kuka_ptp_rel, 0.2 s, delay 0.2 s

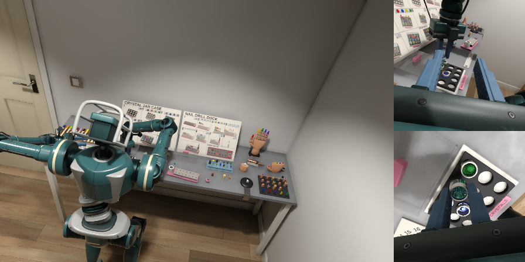R joints 105 8 -118 94 -75 64 -57, 424 8 67, 0 -1 -100, -70 -71 0, 23. L joints 33 98 -67 119 14 56 50, 329 242 187, 26 -97 0, -97 -26 1, 44. Torso joints 335. Base. Camera -843 -384 1369, 78 -2 -63, 10 -98 16

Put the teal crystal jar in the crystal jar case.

R: PTP_REL {A1 -1.02, A2 -4.42, A3 0.89, A4 -2.41, A5 0.00, A6 0.32, A7 2.41}
R: GRIP(0.0)
L: PTP_REL {A1 0.01, A2 -0.02, A3 0.04, A4 0.05, A5 -0.03, A6 -0.10, A7 0.05}
